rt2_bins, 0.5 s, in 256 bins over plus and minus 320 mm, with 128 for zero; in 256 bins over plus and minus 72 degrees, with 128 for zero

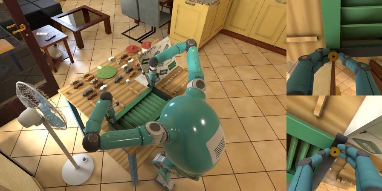R 434 -185 79, 0 0 -100, 51 -86 0, 17, tips 0 -17 145, 12 16 146, -12 18 146. L 433 263 78, -1 1 -100, -100 9 1, 17, tips 0 18 145, 12 -18 146, -12 -17 147. Base. Camera -205 659 1122, 44 -51 -74, -76 -66 0

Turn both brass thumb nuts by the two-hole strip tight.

0 128 128 128 128 128 65 251 128 128 128 128 128 128 128 128 128 128 128 128 127 128 64 250 128 127 127 128 129 128 128 129 128 128 128 128
